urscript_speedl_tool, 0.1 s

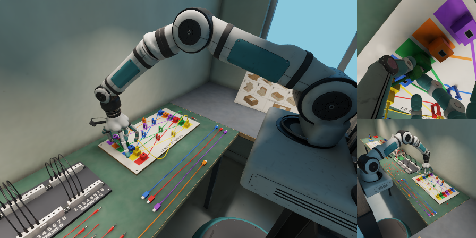R -220 553 654, 13 99 6, 71 -13 69, 42, tips 0 -15 149, 111 -36 130, -1 15 145, -33 46 147, -115 -38 127. Base. Camera 1367, 4 54 84, 100 -7 0

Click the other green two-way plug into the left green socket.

speedl(in_tool([0.000, 0.000, 0.000, 0.00, 0.00, 0.00]), a=5)
rq_move(214)
set_thumb([0.000, 0.043, -0.033])
set_index([0.000, 0.000, 0.000])
set_middle([0.000, 0.000, 0.000])
set_ring([0.000, 0.000, 0.000])
set_little([0.000, 0.000, 0.000])
set_base([0.000, 0.000, 0.00])
